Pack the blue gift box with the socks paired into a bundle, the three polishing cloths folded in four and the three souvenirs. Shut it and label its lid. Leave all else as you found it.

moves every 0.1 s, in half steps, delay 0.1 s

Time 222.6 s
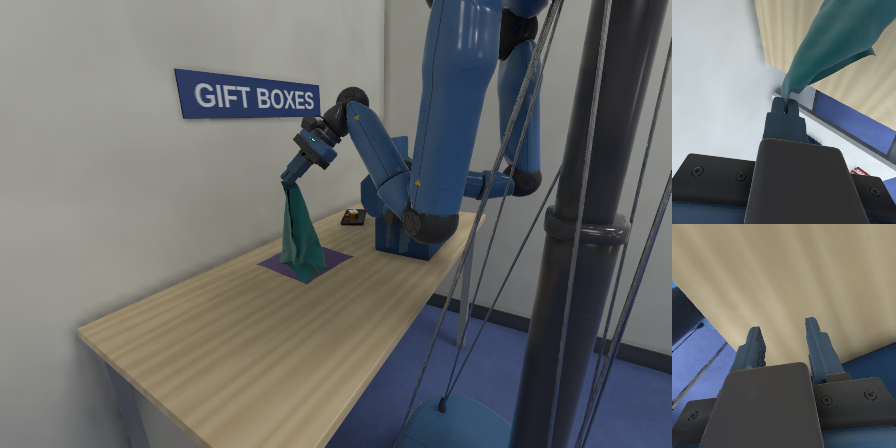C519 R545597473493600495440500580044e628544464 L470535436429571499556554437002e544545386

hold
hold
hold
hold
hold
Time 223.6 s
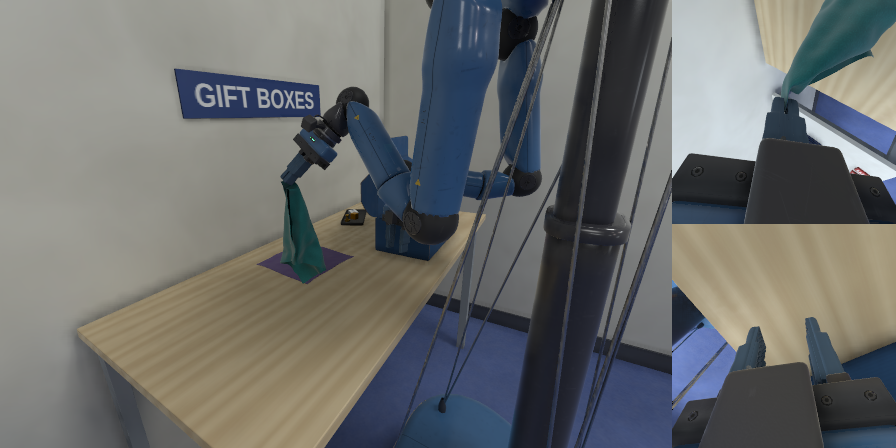C519 R545597473493600495440500580044e628544464 L470535436429571499556554437002e544545386

hold
hold
hold
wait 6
L504500507501514501500
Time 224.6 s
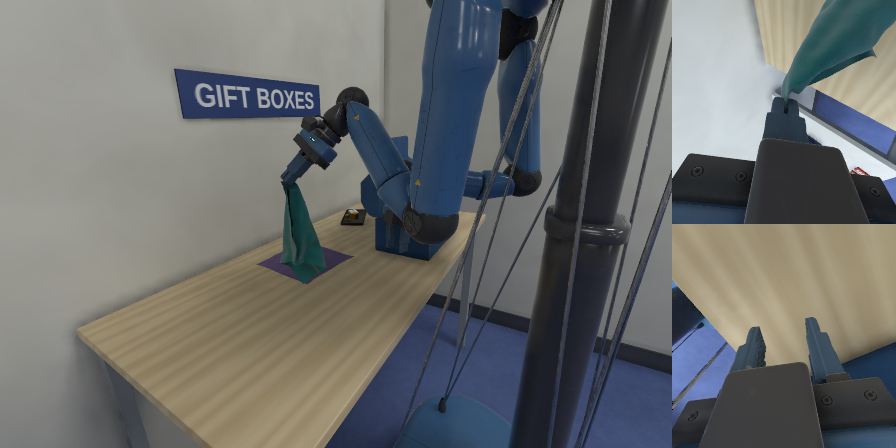C519 R545597473493600495440500580044e628544464 L470535436429571499556554437002e544545386

L510500515503530503500
L515500517503534503500
L516500518503534503500
L516500521503534503500
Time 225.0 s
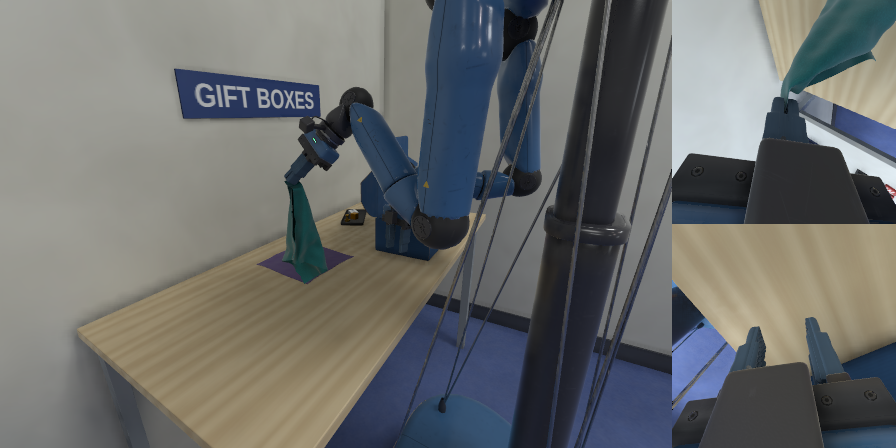C519 R545597473493600495440500580044e628544464 L473535439430570514541556428002e547546381

L516500524503534503500
L516500524503532503500
L519502524504532501500
L519502524504534501500
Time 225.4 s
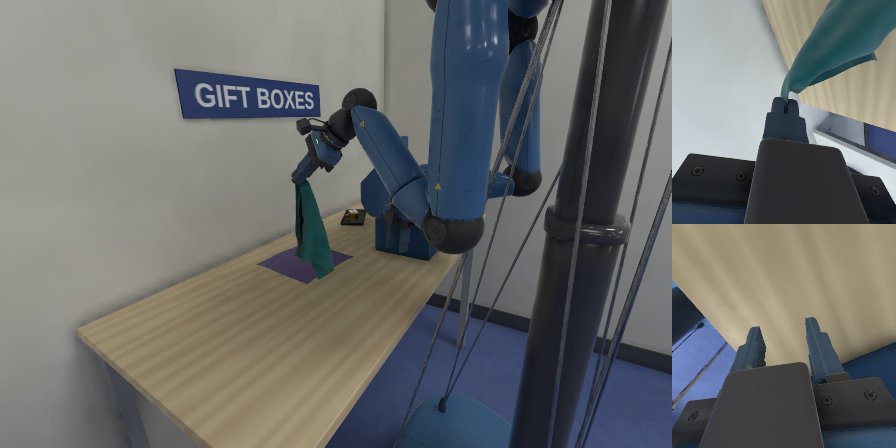C519 R545597473493600495440500580044e628544464 L476535444434568533521558421002e550546376

L520500522503534503500
L520500522503534503500
L520500522504534501500
L522502521504534501500
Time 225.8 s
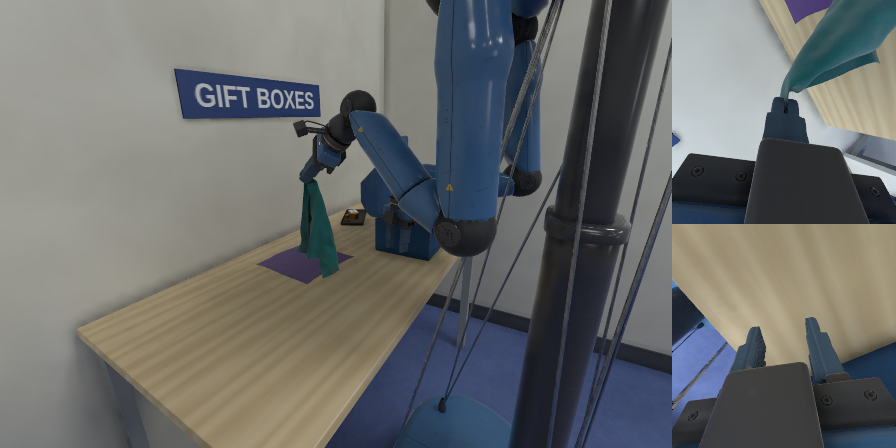C519 R545597473493600495440500580044e628544464 L481535449444566550499560420002e554545372

L522502518503534503500
L520502516503532503500
L520502514503532503500
L520504511503534503500
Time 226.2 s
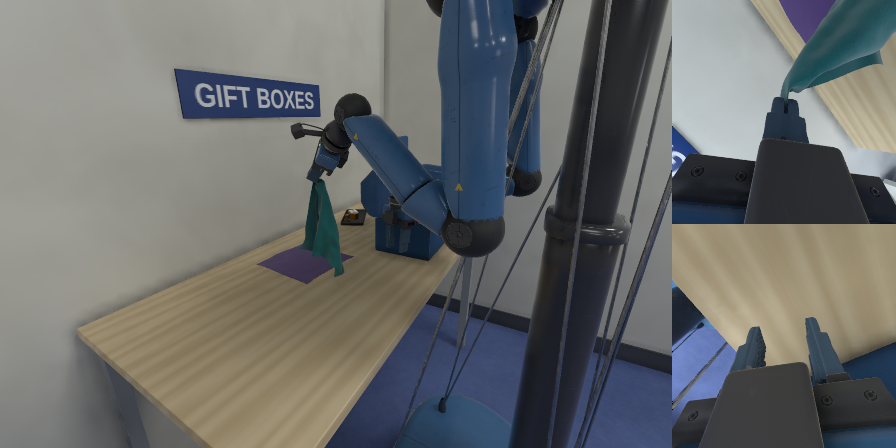C519 R545597473493600495440500580044e628544464 L485536453456564562481561423002e556545370

L520504508504534501500
L519504507504534501500
L516504504501532501500
L510502501501520501500
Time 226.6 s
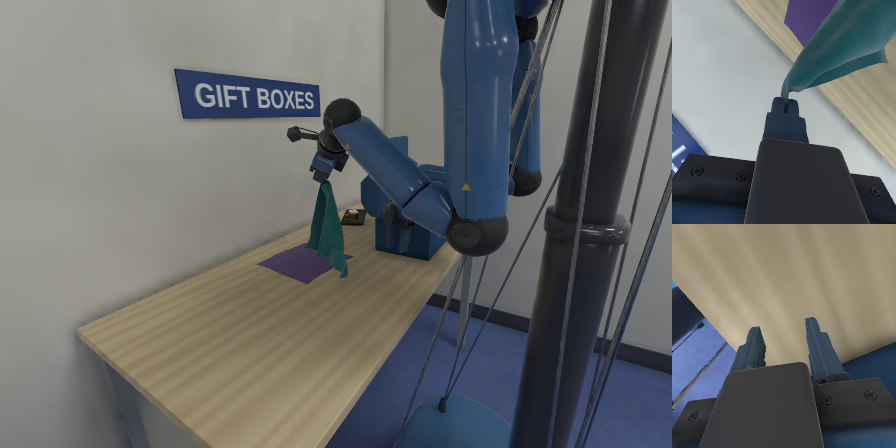C519 R545597473493600495440500580044e628544464 L490537455475562574459563434002e558545371

hold
hold
hold
hold
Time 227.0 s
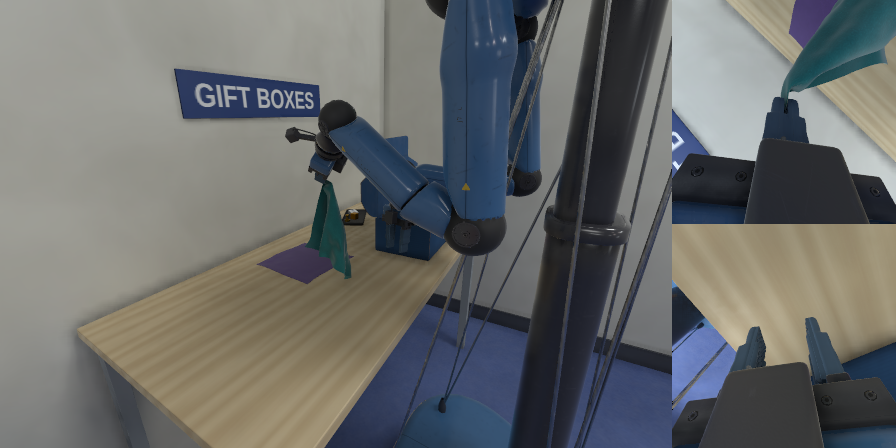C519 R545597473493600495440500580044e628544464 L490537455479561576455563437002e557545372

hold
hold
hold
hold
